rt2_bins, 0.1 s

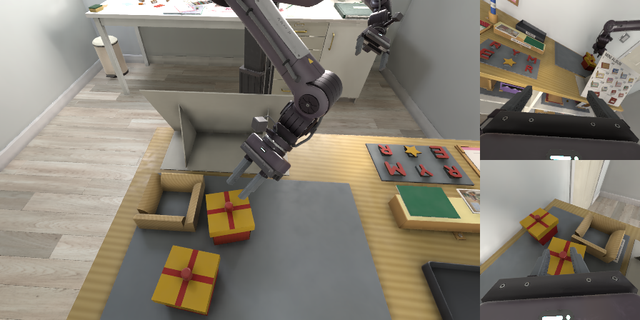R 233 -702 184, -30 -71 -64, -92 39 0, 40. L 350 53 234, 19 -90 -39, -83 -36 43, 110. Base. Camera 412 -973 631, -37 57 -74, 84 54 0

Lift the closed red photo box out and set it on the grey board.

0 129 129 131 128 128 131 163 128 128 128 128 128 128 0 128 128 128
